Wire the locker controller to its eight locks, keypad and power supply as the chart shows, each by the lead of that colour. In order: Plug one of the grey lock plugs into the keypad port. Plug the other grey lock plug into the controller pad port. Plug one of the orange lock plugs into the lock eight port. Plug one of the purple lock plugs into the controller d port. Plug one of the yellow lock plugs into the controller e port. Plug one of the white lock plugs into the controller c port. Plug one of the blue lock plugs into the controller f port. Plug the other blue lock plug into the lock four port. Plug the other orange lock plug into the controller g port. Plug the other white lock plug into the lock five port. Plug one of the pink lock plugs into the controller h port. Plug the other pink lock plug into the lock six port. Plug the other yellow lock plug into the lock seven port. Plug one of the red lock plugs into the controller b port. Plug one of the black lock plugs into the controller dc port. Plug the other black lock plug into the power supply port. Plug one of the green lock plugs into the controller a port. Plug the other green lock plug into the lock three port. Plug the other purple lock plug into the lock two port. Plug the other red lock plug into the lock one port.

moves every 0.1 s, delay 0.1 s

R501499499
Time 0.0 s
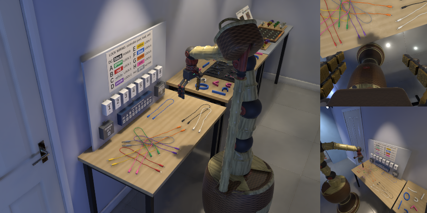C532 R552757694500600500574500567132e607662608

B502497500
B508489500
B515479500
B523468500
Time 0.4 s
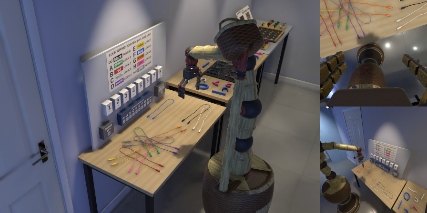C532 R553757698500600501574499567132e608662614

B529460501
B534453501
B537449500
B538447500
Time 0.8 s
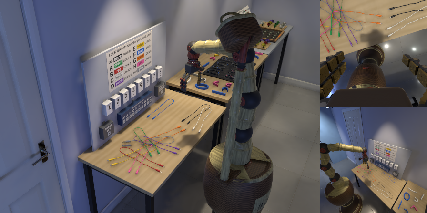C532 R558757722500600500574500568132e613662637

B537448501
B534452501
B530458500
B525466500
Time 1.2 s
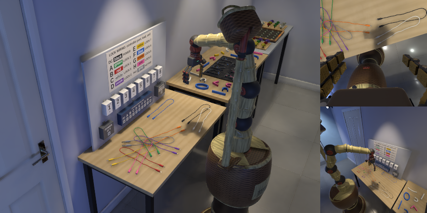C532 R563757747500600500574500568132e618662660

R500497497 B518475500
B510486500
hold
hold
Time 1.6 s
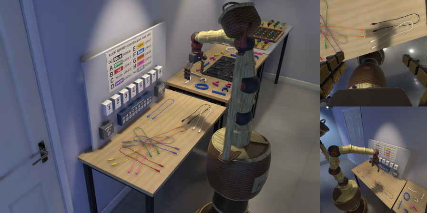C532 R565757755500600500574500568132e620662668

hold
hold
hold
R486509494500496500460
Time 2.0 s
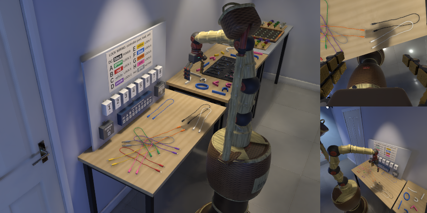C532 R565757754500600500574500568132e619662669

R470519484501492501460
R457527477501489501460
R452530476501487501500
R451532476501487502460
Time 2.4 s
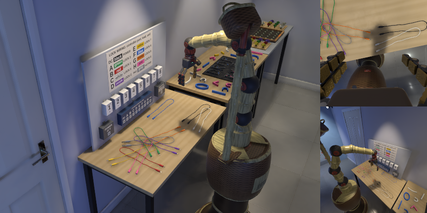C532 R549768747500600501563499578124e614663672

R451531476500487503460
R452531476500487503460
R452531476500487503460
R452532476500487503460
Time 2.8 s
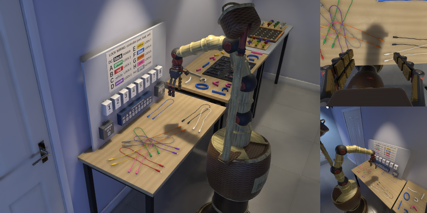C532 R528781737499600502548499588088e603667676

R451531476500486503460
R451531476501486503460
R452531476501487503460
R452532476500487503464
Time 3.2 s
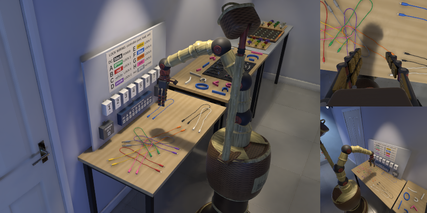C532 R507795727496600502530499595052e588673679

R451531477500487503500
R451531477500487503500
R451531476500487503500
R452531476500486503500
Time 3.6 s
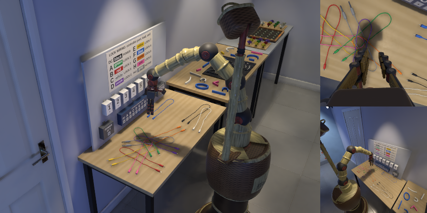C532 R486809717494600501512500599025e571683680

R452531476499486503500
R452530477499487503500
R453530477500488503500
R458526480500489503500
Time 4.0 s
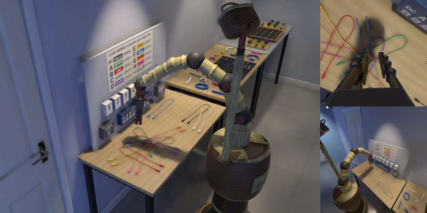C532 R465823707492600499493500600025e554695680

R466521483500490503500
R481510491
R495502497
hold
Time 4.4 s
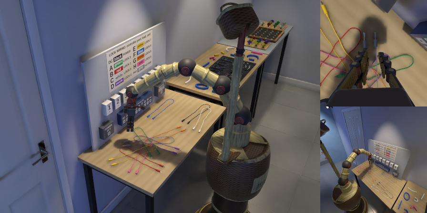C532 R455829703491600499484500599025e547702679

hold
hold
hold
R501498500
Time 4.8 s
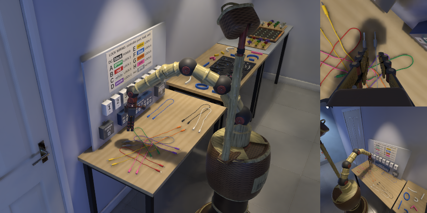C532 R455829703490600498484500599025e548702679

hold
R502496501
hold
hold
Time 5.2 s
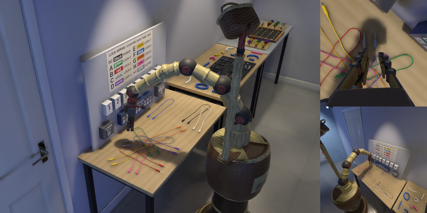C532 R456829703490599498484500599025e548702679

hold
R501516502
R500534504500499501500
R500546504
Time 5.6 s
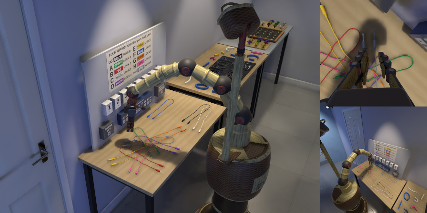C532 R455836704490599498484500599025e545706680

R499542503
R501531500
R503518499
R502507500
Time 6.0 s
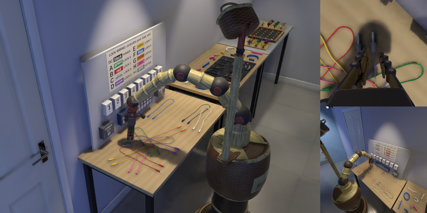C532 R455850705490599498483500599025e541714682

R502505500
hold
hold
hold
